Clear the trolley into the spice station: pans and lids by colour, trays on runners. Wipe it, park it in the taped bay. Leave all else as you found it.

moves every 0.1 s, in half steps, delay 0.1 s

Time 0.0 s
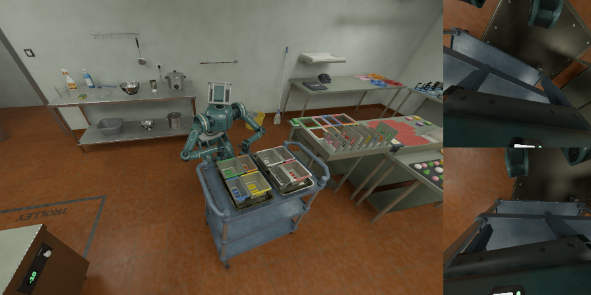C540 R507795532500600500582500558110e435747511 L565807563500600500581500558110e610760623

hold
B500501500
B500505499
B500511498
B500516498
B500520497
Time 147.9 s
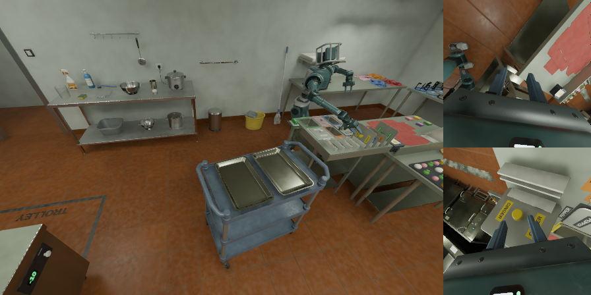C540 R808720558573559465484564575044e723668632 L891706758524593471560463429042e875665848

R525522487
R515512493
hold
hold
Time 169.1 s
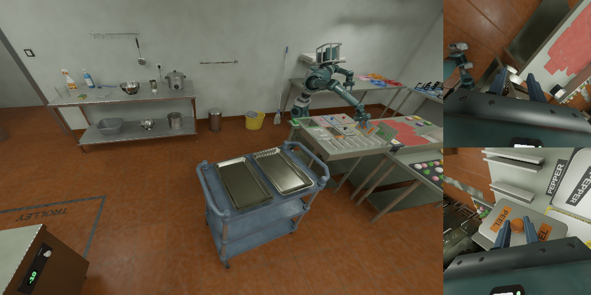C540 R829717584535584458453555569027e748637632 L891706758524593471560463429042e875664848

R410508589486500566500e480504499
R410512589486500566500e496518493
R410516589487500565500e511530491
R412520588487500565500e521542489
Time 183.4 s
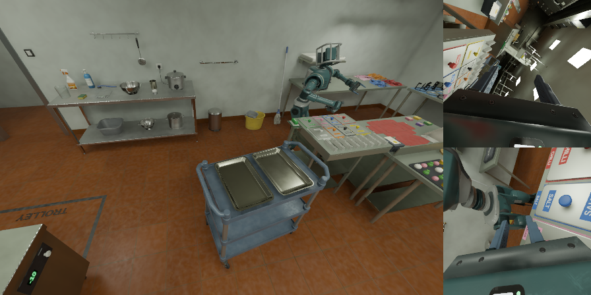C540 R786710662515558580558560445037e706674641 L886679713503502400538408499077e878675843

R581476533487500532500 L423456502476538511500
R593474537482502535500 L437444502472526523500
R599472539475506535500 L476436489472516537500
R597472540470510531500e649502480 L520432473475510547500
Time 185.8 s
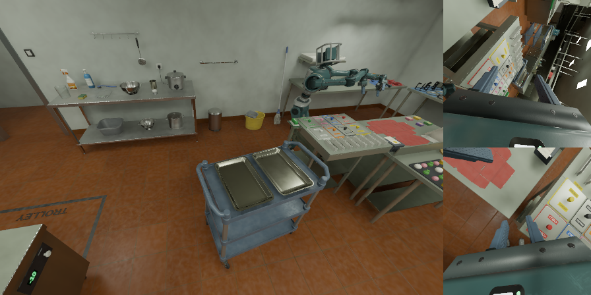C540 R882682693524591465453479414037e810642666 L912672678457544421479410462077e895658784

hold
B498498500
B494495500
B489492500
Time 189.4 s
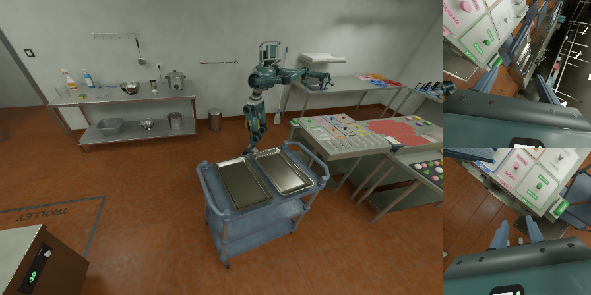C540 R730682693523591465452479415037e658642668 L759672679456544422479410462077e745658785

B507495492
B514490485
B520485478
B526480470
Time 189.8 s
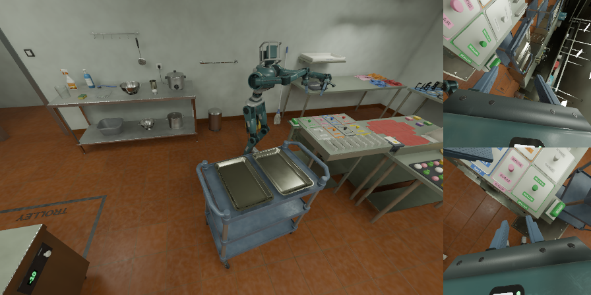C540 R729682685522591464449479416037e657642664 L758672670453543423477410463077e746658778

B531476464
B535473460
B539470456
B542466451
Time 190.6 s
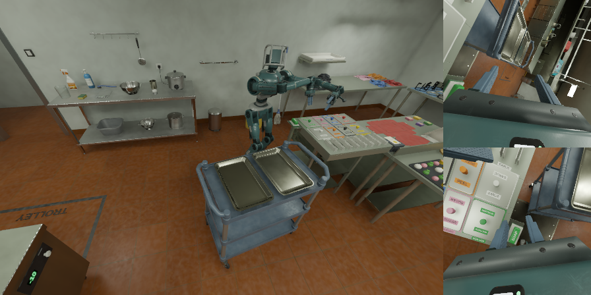C540 R706682608510591459426479436037e629642609 L729672585432544441467410471077e750658690

B549462443
B547463445
B546463446
B543466450
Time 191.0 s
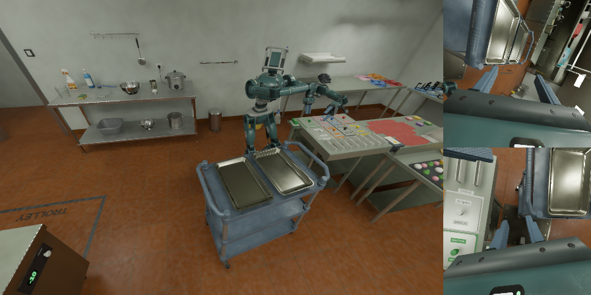C540 R683682569503591458416479449037e608642583 L701672542423544454463410477077e741658642

B540469454
B536472458
B531476464
B526480469
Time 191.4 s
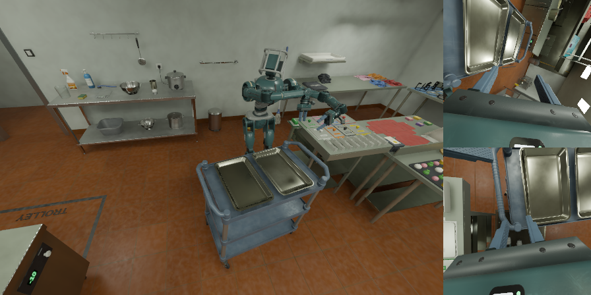C540 R661682542498591458410480461037e588642566 L676672513417544464460410482077e728658607

B521484476
B515489483
B508494491
hold
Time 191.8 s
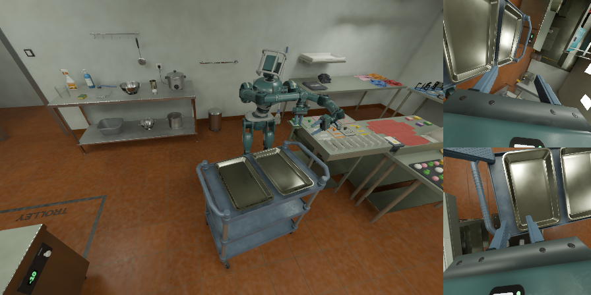C540 R651682532495591458408480466037e580642561 L664672502416544469459410485077e721658594

hold
hold
hold
hold
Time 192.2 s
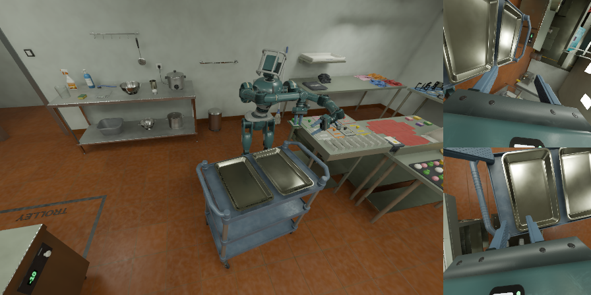C540 R651682533495591458408479466037e579642560 L664672503416544469459410485077e721658593

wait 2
R500502500 L500502500
R500508500e500508500 L500508500e500508500
R500520500e500522500 L500520500e500520500
R500534500e500534500 L500534500e500534500
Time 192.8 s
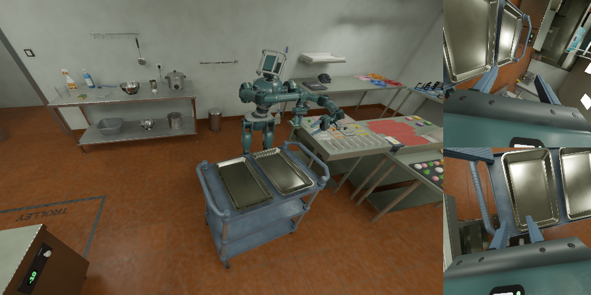C540 R651683533495591458408479466037e579644560 L664673502416544469459410485077e721661593

R500544500e500540500 L500542500e500542500
R500550500e499546498 L500550500e500546500
R500548500e499546498 L500550500e500544500
R500544500e500542500 L502544499e500542500
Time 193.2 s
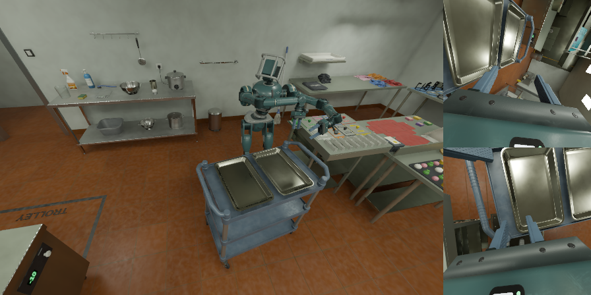C540 R651692533495591458408479466037e579651560 L664682502416544469459410485077e721668593

R500540500e500540500 L500540500e500542500
R500538500e500538500 L500538500e500540500
R500536500e500538500 L500536500e500538500
R500538500e500538500 L500538500e500538500
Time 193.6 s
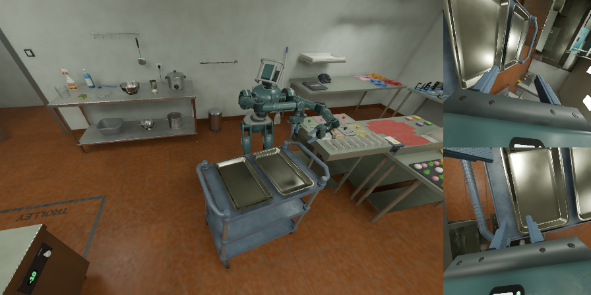C540 R651702533495591458408479466037e579660560 L664692502416544469459410485077e721677593

R500538500e500538500 L500538500e500536500
R500538500e500538500 L500538500e500538500
R500536500e500536500 L500536500e500538500
R500536500e500536500 L500536500e500536500
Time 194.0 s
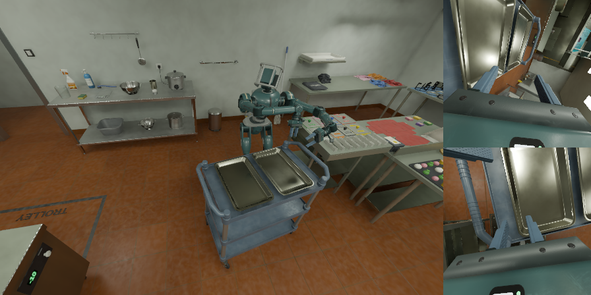C540 R651710532495591458408479466037e579669560 L664700502416544469459410485077e721686593

R500534500e500536500 L500534500e500534500
R500534500e500536500 L500534500e500534500
R500532500e501532502 L500532500e500534500
R500524500e501530502 L500524500e500530500
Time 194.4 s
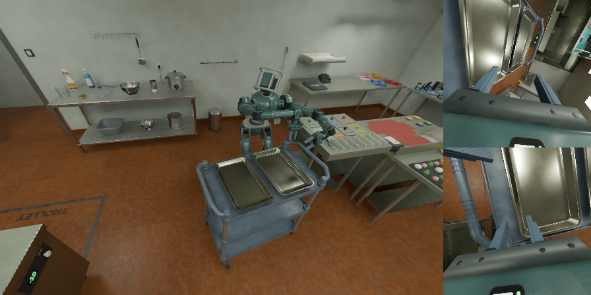C540 R651718532495591458408479466037e579677560 L664708502416544469459410485077e721694593

hold
R500502500
hold
L500504500
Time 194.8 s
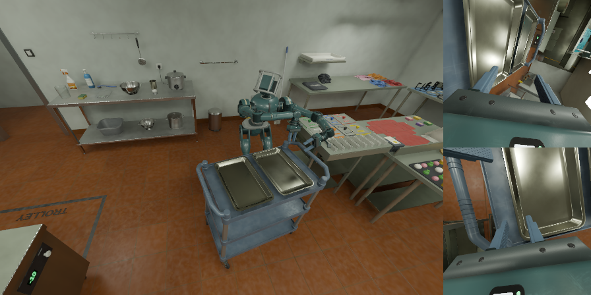C540 R651721532495591458408479466037e579681560 L664711502416544469459410485077e721697593

hold
R500504500 L500504500
R497532492 L498520501
R497570481 L497542499
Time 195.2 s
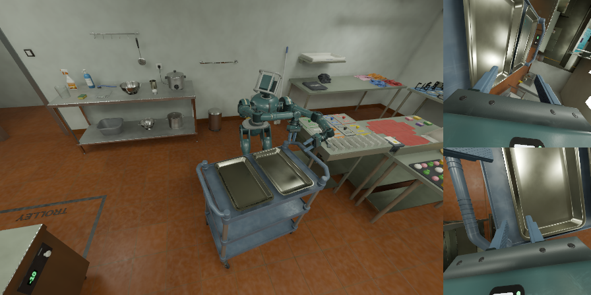C540 R651722532495591458408479466037e579681560 L664712502416544469459410485077e721698593

R495592474 L498554497
R495596474 L496554498
R495590477 L497536499
R496582479 L500514500
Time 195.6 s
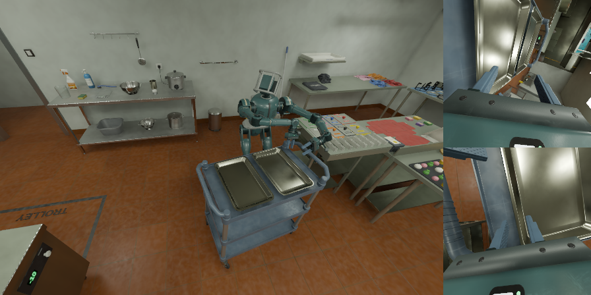C540 R650742527495591458408479466037e578693557 L663723502416544469459410485077e721704593

R496574479 L500504500
R499560479
R500542486
R499526491
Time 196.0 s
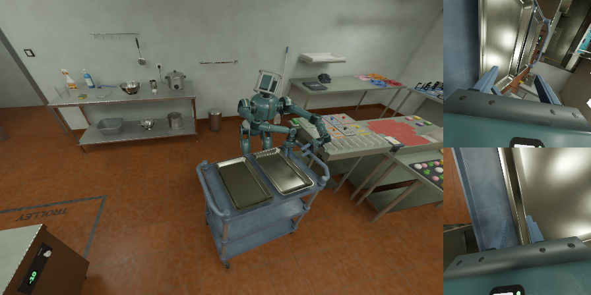C540 R649756523495591458408479466037e578699557 L663724502416544469459410485077e721704593

R500510496
hold
R500500500500500500463
hold
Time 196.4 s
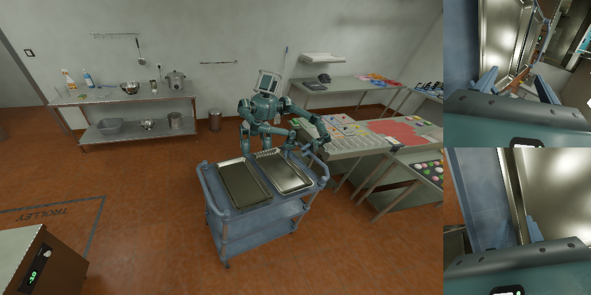C540 R649760521495591458408479466037e578701557 L663724502416544469459410485077e721704593

hold
hold
hold
hold
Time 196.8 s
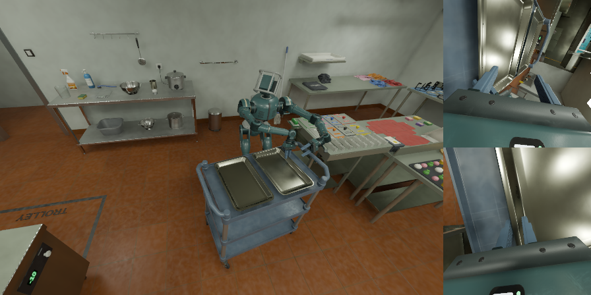C540 R648760521494590457409478466021e578701557 L663724502416544469459410485077e721704593

R501500502502500496500
R500478500506500487500
R497450499510500475500
R492434498513500468500
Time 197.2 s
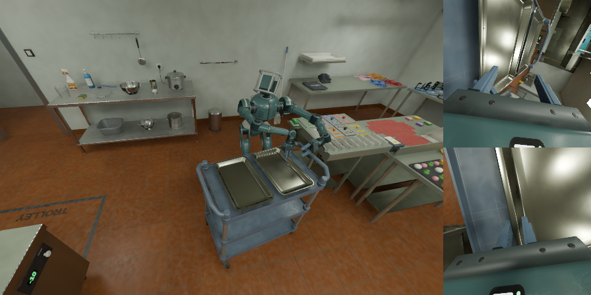C540 R648758521496591458408480466020e577700557 L663724502416544469459410485077e721704593

R488434496513500468500
R484434494513500468500
R483436492512500471500
R480440491510500472500
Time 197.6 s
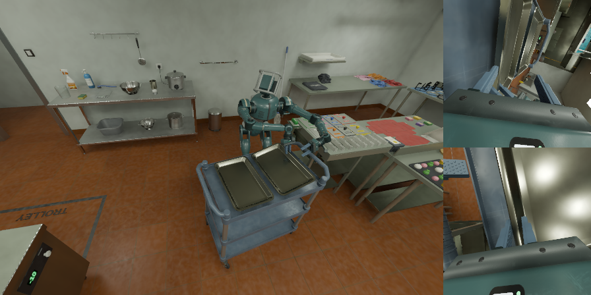C540 R645741520518593467406506465020e561696554 L663724502416544469459410485077e721704593

R480444491510500472500
R487460494508500478500
R494484499504500488500
R500496500
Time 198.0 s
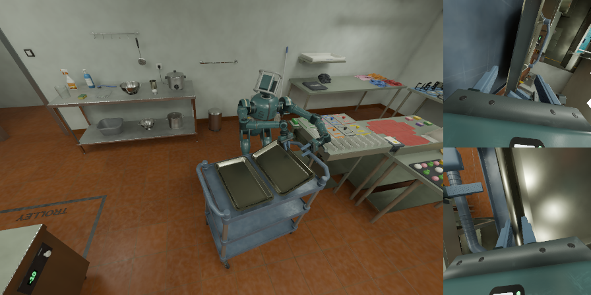C540 R641731519532590472408522466019e553696555 L663724502416544469459410485077e721704593

hold
hold
hold
L471516488
L440532477
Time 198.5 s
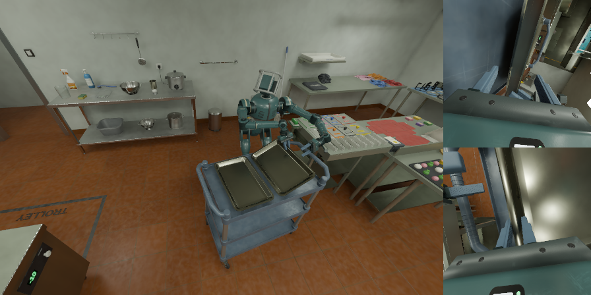C540 R641731519532590472409522466019e553696555 L663724502416544469459410485077e721704593

L428538473
L432536475
L430536476
L434534476
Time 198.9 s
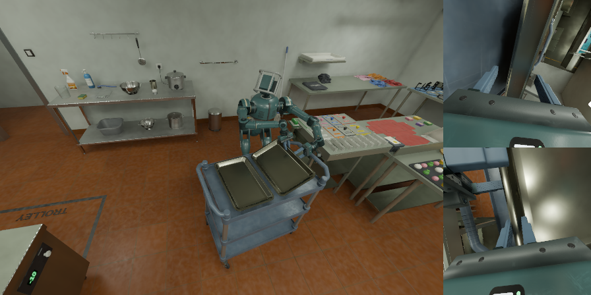C540 R641731519532590472408522466019e553696555 L647732496416544469459410485077e709708585

L449528480
L466518488
L486508493
L496502498
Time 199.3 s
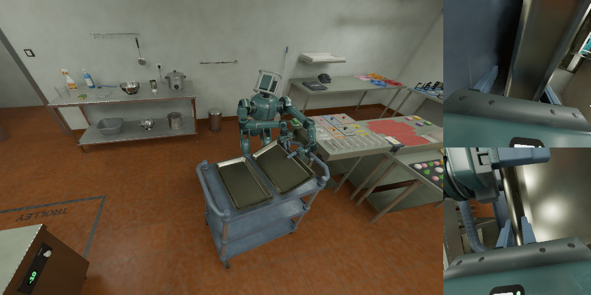C540 R641731519532590472408522466019e553695555 L637737492416544469459410485077e703710582

hold
L500500500499500498460
L500500500500500500460
L500500500500500500460
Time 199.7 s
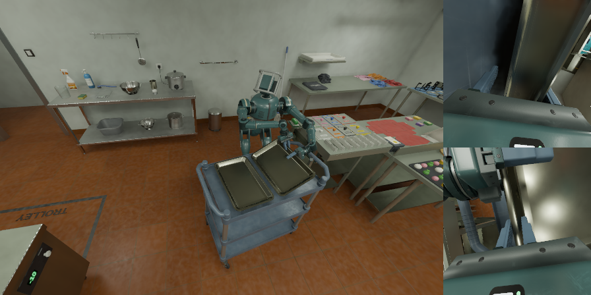C540 R641731519532590472408522466019e553696555 L637738492416544469459410485077e702710582

L500500500500500500460
L500500500500500500460
L500500500500500500460
L502502499502500499460
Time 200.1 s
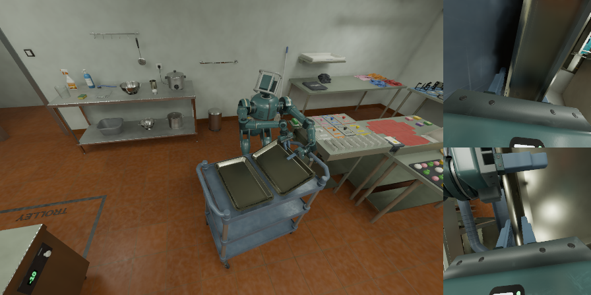C540 R641731519532590472408522466019e553696555 L636737492416544469459410485041e702710582

hold
hold
hold
R500496500502500496527
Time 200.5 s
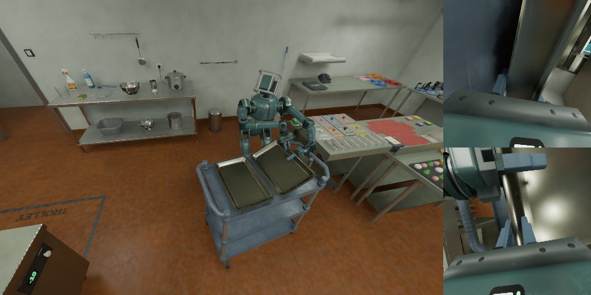C540 R641732519532590472409522466020e553696555 L636737492416545469457411484036e702710582

hold
R501500502 L500498500
hold
hold
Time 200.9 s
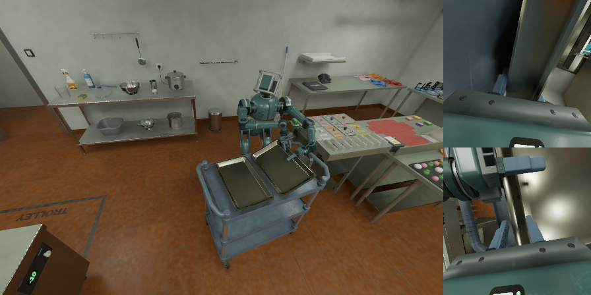C540 R641731518533590473409524466042e552696555 L637738492416545469458411485035e702710582

hold
R493482504
R486450511
R476428518498502501500
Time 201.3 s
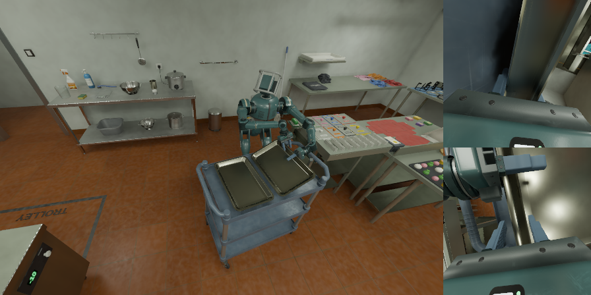C540 R641730519534590473409524466047e552695555 L637738492416545469458411484035e702710582

R467422523497504502500
R453422530496512505500 L498482501496500512500
R435428540493522512500 L497460499491500527500
R421436546491528515500 L497444499486500538500
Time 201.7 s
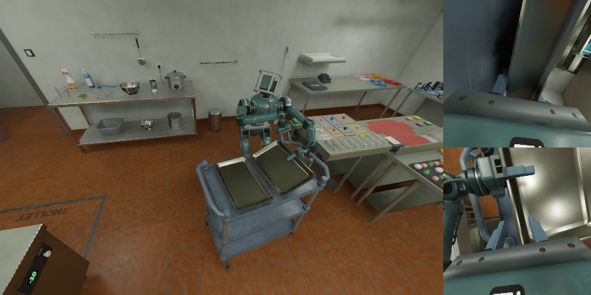C540 R631711525529590468406521472047e545684557 L636736492414540468462408486035e703712582

R414442551488532515500 L497442499484498539500
R408452552485534514500e453446530 L500440504486498540500
R403464556484536515500e445426547 L509436513486498540500
R404480557484534515500e445426555 L526442533489494531500
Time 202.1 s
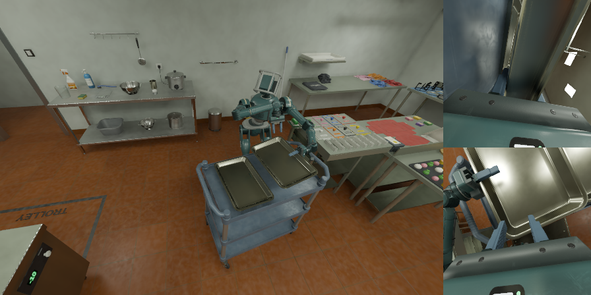C540 R612699536510588454401509495047e533670565 L637724492407511465490401496036e706720586

R409496554483532514500e449438554 L546454561495488518500
R426504543486528511500e459448550 L561464580498484508500
R459504524493516507500e480466535 L565468589498486504500
R485502510e494482516 L566470591498486501500e590480599
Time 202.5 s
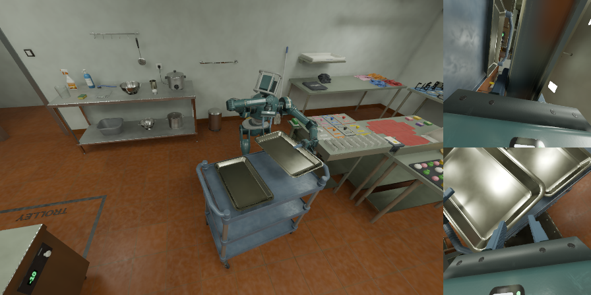C540 R595697547492582443401501516047e525660575 L648715506411501453500400499036e728721604

R495500503 L567474590499486503500
L569476591498484504500
L569480591498484504500
L569480591497484502500
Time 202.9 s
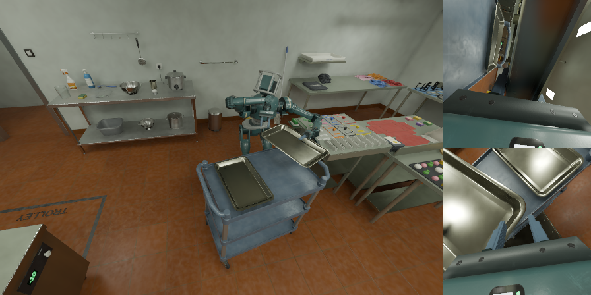C540 R594697548491582443401500517047e524659576 L664710526419501441500400499036e743715629

L570482593497484502500
L566486588498484504500
R500500500 L561490580498486501500
L555494571498488501500
